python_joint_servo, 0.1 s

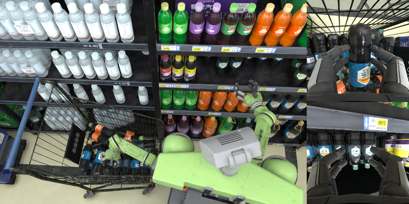R joints -4 -21 58 100 48 -78 -86, 597 -61 1147, 85 46 -26, -48 88 -1, 59, tips 19 -38 146, 18 38 146, -18 37 146, -18 -37 147. L joints 78 1 14 80 11 -104 -125, 84 633 721, -32 22 -92, -12 95 27, 47, tips 19 36 146, 18 -27 146, -18 -30 146, -18 41 146. Torso joints 699. Base. Camera -257 151 2432, 44 17 -88, 27 -96 -5
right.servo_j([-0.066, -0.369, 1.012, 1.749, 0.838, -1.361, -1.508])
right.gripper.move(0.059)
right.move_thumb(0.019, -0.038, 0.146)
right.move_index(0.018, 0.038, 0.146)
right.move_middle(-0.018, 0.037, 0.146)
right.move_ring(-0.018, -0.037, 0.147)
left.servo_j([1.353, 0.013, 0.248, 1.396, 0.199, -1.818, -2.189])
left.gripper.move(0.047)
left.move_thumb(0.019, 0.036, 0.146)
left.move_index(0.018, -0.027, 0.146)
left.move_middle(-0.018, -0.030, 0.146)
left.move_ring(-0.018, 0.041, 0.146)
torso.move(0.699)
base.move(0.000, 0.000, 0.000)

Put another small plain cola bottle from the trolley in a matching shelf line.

right.servo_j([-0.063, -0.370, 1.011, 1.749, 0.841, -1.359, -1.511])
right.gripper.move(0.061)
right.move_index(0.018, 0.039, 0.147)
right.move_middle(-0.018, 0.039, 0.146)
right.move_ring(-0.018, -0.039, 0.147)
left.servo_j([1.326, -0.013, 0.260, 1.430, 0.183, -1.815, -2.133])
left.gripper.move(0.032)
left.move_thumb(0.019, 0.001, 0.133)
left.move_index(0.018, 0.018, 0.120)
left.move_middle(-0.018, 0.017, 0.121)
left.move_ring(-0.018, -0.013, 0.124)
